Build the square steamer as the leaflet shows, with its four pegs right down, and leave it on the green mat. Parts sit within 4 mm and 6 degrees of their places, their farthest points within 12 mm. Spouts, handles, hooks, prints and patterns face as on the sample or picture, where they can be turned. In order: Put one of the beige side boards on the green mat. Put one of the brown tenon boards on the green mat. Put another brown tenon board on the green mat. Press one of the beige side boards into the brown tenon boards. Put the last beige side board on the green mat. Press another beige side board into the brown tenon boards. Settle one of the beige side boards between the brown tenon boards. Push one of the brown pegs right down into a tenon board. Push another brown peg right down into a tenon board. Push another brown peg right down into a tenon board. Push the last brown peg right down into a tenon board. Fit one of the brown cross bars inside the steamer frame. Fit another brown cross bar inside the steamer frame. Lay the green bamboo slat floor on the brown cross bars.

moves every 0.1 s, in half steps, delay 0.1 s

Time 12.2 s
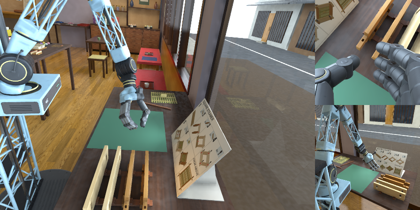C527 R485623432525581447411497454027t500474676i530524678m500524678r470524678e411467480

R472508405512530502500e515500449
R474506419513526506500e513500448
R476506433513524506500e509498438
R476504433513522508500
R473504435511522509500
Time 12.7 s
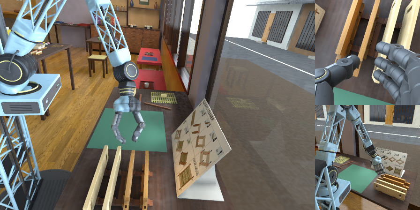C527 R478625410509588453403497477027t500474676i530524678m500524678r470524678e414466464

R473504437513522508500
R473510441513522508500e510506444
R473524441511522505500
R480534456506516503500
R489536477504508501500e524518468
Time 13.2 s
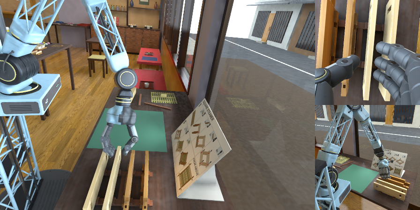C527 R471629396496592461400493495027t500474676i530524678m500524678r470524678e417468452

R497528494e518514483
hold
R500502502
hold
hold
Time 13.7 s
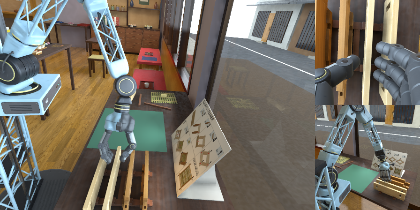C527 R471633394495593463400493496027t500474676i530524678m500524678r470524678e420471447

R493516497500502500500
R487534496
R489552495500502500500
R496558499
R498550500
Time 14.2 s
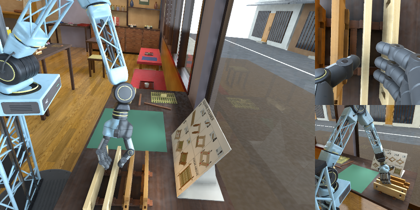C527 R469642393494593463400493498027t500474676i530524678m500524678r470524678e425474448

R500536500
R500518500
R500506502
hold
hold
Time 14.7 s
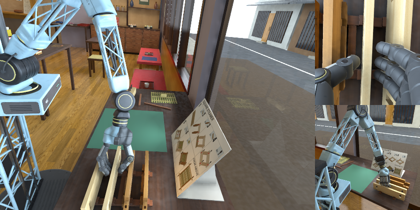C527 R469648393494593463400493498027t500474676i530524678m500524678r470524678e432480448

Rt500502500i500498500m500498500r500498500
Rt500505500i500494500m500494500r500494500
hold
Rt500505500i500494500m500494500r500494500
Rt500505500i500494500m500494500r500494500
Rt500505500i500494500m500494500r500494500
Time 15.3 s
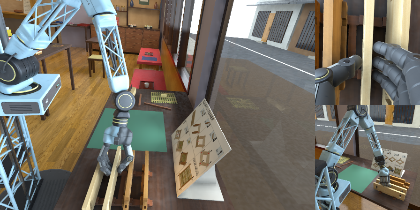C527 R469648393494593463400493498017t500478676i530518678m500518678r470518678e432480449

Rt500499500i500498500m500494500r500494500
Rt500505499i500497499m500497499r500497499
Rt500516493i500492496m500493496r500493496
Rt500527487i500487494m500488494r500489494
R500498500t500529486i500485494m500486494r500486494
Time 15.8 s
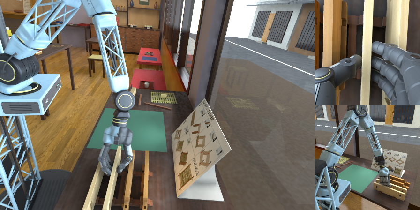C527 R469648393494593463400493498010t500481676i530514678m500514678r470513678e432480449

R500482500t500527486m500486494
R500462500t500527487
R498440500i500485494
R498424502500498500500e439452500
R500410514500488500500e424444509
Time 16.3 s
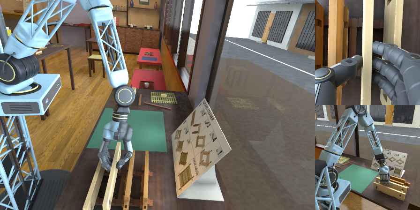C527 R469641393495593463400493498009t500482675i530514678m500514678r470513678e426475447

R503408532498476500500e415442510
R503424550498460500500e417450516
R505448564500448502500e428460520
R508468574500440502500
R506484574500438500500
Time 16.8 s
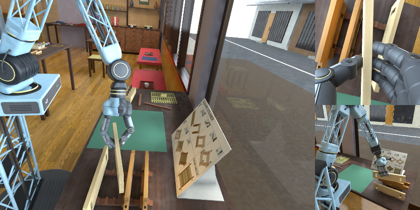C527 R470620405507592463407493464009t500482675i530514678m500514678r470513678e402459452

R504500574500440500500
R506510574500440500500
R506516574502440500500
R506516568502444500500
R502512546502460500500
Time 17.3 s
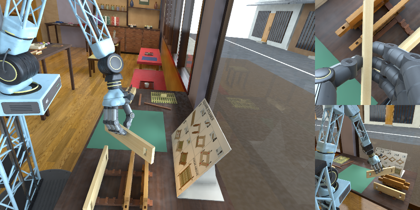C527 R472621424525592471437493423009t500482675i530514678m500514678r470513678e397457455

R502510526500478500500
R502508514500488500500
R502508512502488500500
R502508512502488500500
R502510512500490500500
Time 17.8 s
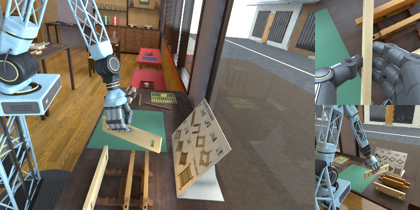C527 R473624432531593478457493410009t500482675i530514678m500514678r470514678e398457458

R500510514500490498500
R500508516500488498500
R502504516500488500500e505502509
R504506514500488500500e507502493
R501510510500488500500e508502485
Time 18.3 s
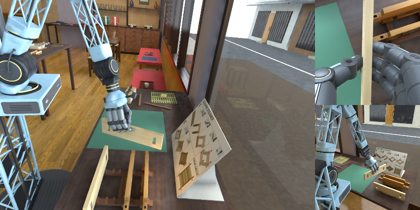C527 R473626436533593482467493406009t500482675i530514678m500514678r470514678e401459464

R499514518500484500500e508504471
R501514520500484500500
R503512518500484500500
R503512520500484498500
R503510520502484498500
